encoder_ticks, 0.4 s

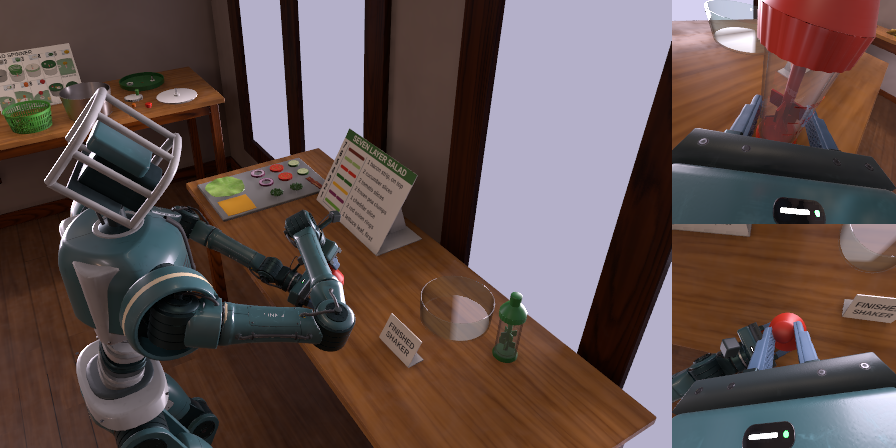R joints 73 23 -74 102 -130 84 55, 525 -18 1008, 49 17 -86, 32 -95 0, 27. L joints 47 31 -82 84 -146 0 19, 532 -19 855, 53 -79 -32, -83 -55 -1, 58. Torso joints 437. Base. Camera -122 -1078 1961, 44 70 -55, 84 -54 -2
2874,2310,1206,3210,573,3006,2676,27,2582,2399,1111,3004,390,2054,2269,58,437,0,0,2048

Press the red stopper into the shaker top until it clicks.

2867,2310,1201,3208,566,2999,2676,0,2581,2399,1111,3004,389,2052,2269,48,437,0,0,2048
